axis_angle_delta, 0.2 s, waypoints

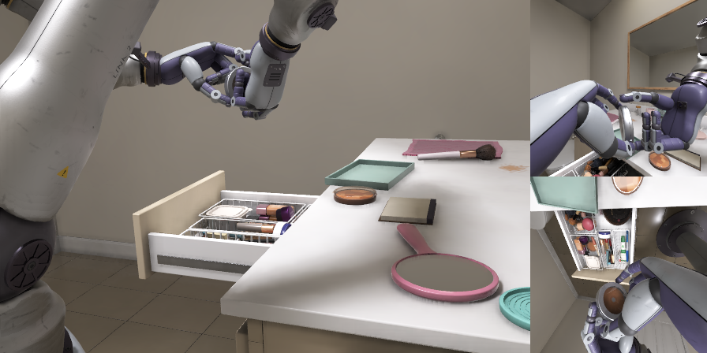R 553 -39 375, 31 95 -6, -7 -4 -100, 51, tips 17 1 137, 27 101 138, 5 36 98, -11 31 88. L 561 -23 377, 30 -77 -56, -81 10 -58, 35, tips 16 -10 137, 26 -91 138, 5 -32 79, -11 -28 71. Camera -147 -676 427, 74 63 -23, 64 -77 -4

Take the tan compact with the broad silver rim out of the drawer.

right position: 0.0 0.0 0.0; gripper: 4.8; thumb: 0.0 0.4 0.0; index: 0.0 -0.5 0.0; middle: 0.0 0.0 0.0; ring: 0.0 0.0 0.0
left position: 0.0 0.0 0.0; gripper: 1.9; thumb: 0.2 -1.4 -0.1; index: -0.1 1.4 -0.1; middle: 0.0 0.1 0.1; ring: 0.0 0.0 0.0
